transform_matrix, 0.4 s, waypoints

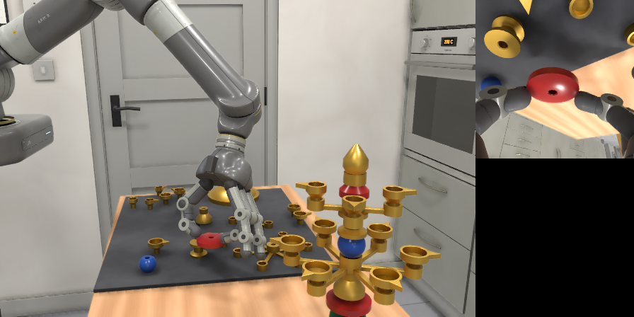R 595 -279 74, -24 -39 -89, 85 -53 0, 46, tips 0 -38 161, 30 95 176, 0 32 160, -30 94 176. Base. Camera 616 -1077 438, 4 97 -25, 100 -5 -2
matrix: 0.470 0.850 -0.237 0.595 0.758 -0.526 -0.386 -0.279 -0.453 0.002 -0.891 0.074; gripper: 0.046; thumb: 0.000 -0.038 0.161; index: 0.030 0.095 0.176; middle: 0.000 0.032 0.160; ring: -0.030 0.094 0.176
base: 0.000 0.000 0.000

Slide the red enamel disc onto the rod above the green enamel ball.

matrix: 0.499 0.827 -0.258 0.628 0.738 -0.562 -0.373 -0.191 -0.453 -0.004 -0.891 0.207; gripper: 0.032; thumb: 0.000 -0.026 0.156; middle: 0.000 0.013 0.153; ring: -0.030 0.094 0.177
